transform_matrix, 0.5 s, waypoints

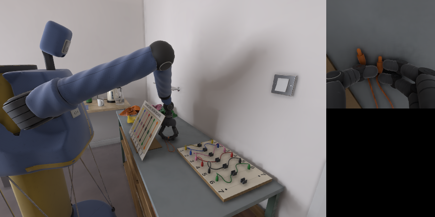R 696 139 2, 1 0 -100, 98 -22 1, 4, tips 0 -17 159, 15 13 160, -15 6 160. Base. Camera 519 -889 566, 13 95 -29, 99 -14 -1
matrix: 0.217 0.976 0.007 0.696 0.976 -0.217 0.000 0.139 0.001 0.007 -1.000 0.002; gripper: 0.004; thumb: 0.000 -0.017 0.159; index: 0.015 0.013 0.160; middle: -0.015 0.006 0.160
base: 0.000 0.000 0.000

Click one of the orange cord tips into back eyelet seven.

matrix: 0.226 0.974 0.006 0.696 0.974 -0.226 0.001 0.139 0.003 0.006 -1.000 0.020; gripper: 0.000; thumb: 0.000 -0.014 0.157; index: 0.015 0.010 0.159; middle: -0.015 0.005 0.159
